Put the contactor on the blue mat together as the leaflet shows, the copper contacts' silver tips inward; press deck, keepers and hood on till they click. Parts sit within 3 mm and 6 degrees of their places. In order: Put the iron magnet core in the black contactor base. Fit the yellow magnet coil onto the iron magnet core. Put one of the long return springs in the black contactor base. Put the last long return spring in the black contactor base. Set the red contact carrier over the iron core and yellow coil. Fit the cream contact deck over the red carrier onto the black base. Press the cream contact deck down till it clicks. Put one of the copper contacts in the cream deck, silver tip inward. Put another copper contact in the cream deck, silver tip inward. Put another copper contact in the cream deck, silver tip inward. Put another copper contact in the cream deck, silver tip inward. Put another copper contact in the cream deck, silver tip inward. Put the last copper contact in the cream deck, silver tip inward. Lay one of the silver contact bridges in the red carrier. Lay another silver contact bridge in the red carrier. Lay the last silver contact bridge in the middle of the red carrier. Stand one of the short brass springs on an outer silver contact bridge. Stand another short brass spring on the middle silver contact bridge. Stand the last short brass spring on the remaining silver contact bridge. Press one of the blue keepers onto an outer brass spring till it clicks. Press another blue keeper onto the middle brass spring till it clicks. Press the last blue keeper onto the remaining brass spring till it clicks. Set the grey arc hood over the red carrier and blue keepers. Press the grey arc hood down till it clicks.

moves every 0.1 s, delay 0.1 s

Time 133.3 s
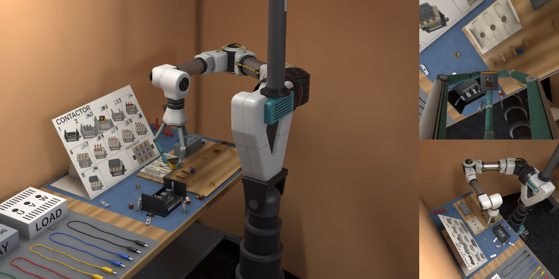C525 R473738716498600497600502498045t500471699i525514699m475515699e523667792

R484507440502474500500
R487516453502474500500
R493524470501475500500
R496526483501477500500
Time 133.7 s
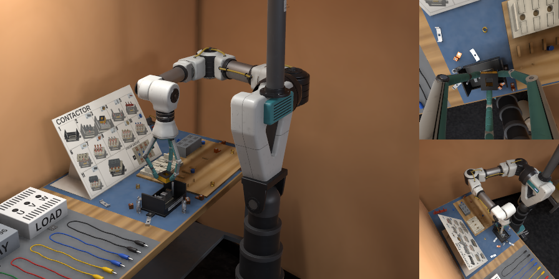C525 R467741694499600500594501533045t500471699i525514699m475515699e500668775

R499519493501484500500
hold
hold
hold
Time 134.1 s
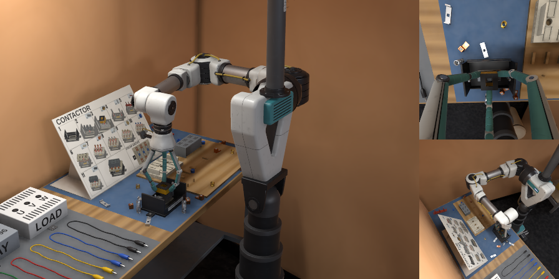C525 R466747691500600501587500549045t500471699i525514699m475515699e499671773

hold
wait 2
R500500499500501500500
R500501499500502500500
R500502499i486491496m512492497
